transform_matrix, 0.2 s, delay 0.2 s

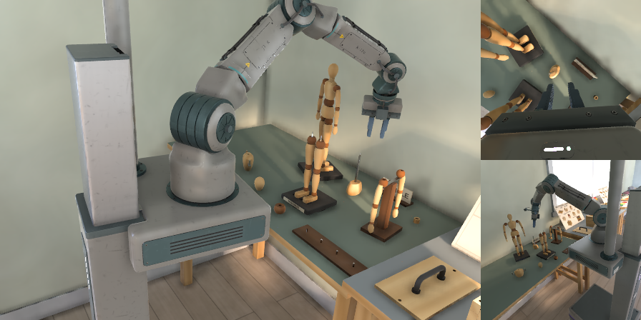R 700 143 234, 15 19 -97, 78 -63 0, 28. Base. Camera -261 -812 703, 41 81 -41, 90 -44 4
matrix: 0.607 0.781 0.150 0.700 0.756 -0.625 0.192 0.143 0.243 -0.004 -0.970 0.234; gripper: 0.028
base: 0.000 0.000 0.000

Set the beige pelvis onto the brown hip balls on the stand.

matrix: 0.357 0.927 0.115 0.710 0.874 -0.375 0.308 0.136 0.329 -0.009 -0.944 0.202
